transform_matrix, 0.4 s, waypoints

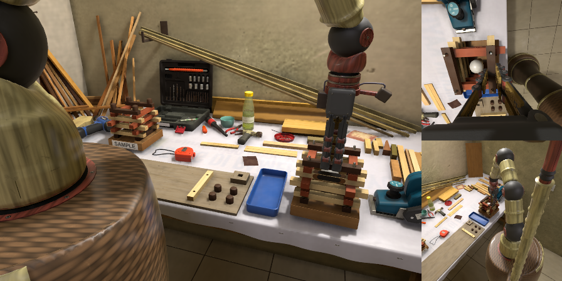R 324 -533 168, 0 0 -100, -94 35 0, 19. Base. Camera -325 -288 503, 92 6 -40, 5 -100 -3
matrix: -0.355 -0.935 -0.001 0.324 -0.935 0.355 0.001 -0.533 0.000 0.001 -1.000 0.168; gripper: 0.019
base: 0.000 0.000 0.000

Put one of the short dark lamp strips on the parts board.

matrix: -0.355 -0.935 0.000 0.324 -0.935 0.355 0.000 -0.532 0.000 0.000 -1.000 0.200; gripper: 0.000
